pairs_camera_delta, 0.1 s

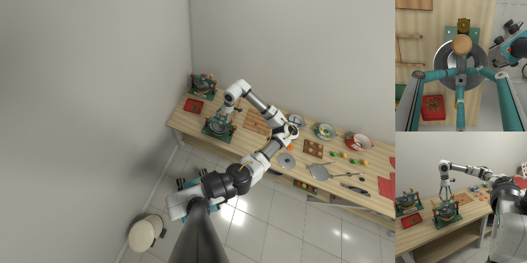R 190 -89 981, 1 40 92, -77 58 -25, 21, tips 0 -14 200, 12 8 200, -20 11 200. Camera 1891, 0 -40 -92

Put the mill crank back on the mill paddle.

position x=+0 y=+3 z=+7 grip=-15 thumb thumb_x=+0 thumb_y=+12 thumb_z=-4 index index_x=-15 index_y=-8 index_z=-6 middle middle_x=+16 middle_y=-11 middle_z=-6
